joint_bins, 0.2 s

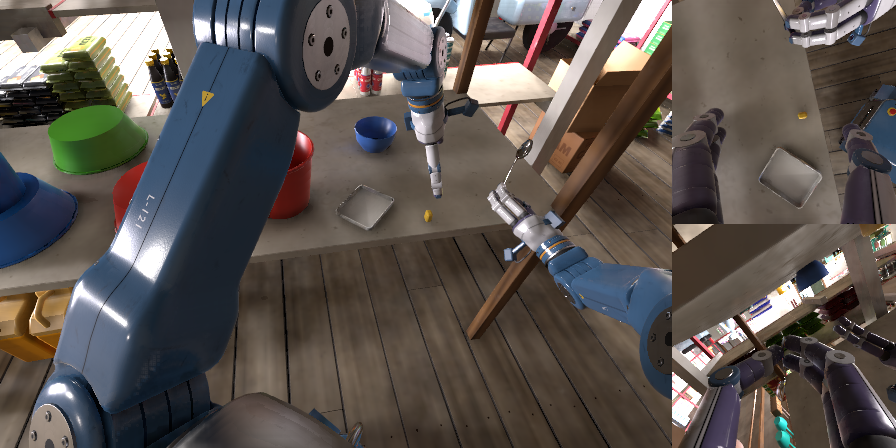R joints 101 -12 59 131 -63 149, 770 70 800, 58 81 2, -72 51 47, 0, tips 0 -9 144, 12 7 146, -12 6 146. L joints 136 4 71 14 -50 17, 698 206 866, 26 -21 -94, -87 -48 -13, 126, tips 0 75 146, 12 -74 147, -12 -74 147. Torso joints 528. Camera 139 47 1289, 53 40 -75, 59 -81 -1

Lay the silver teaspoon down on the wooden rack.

128 128 128 128 128 128 0 128 128 128 128 128 128 128 128 128 127 135 134 99 119 108 255 128 128 128 128 128 128 128 128 128 128
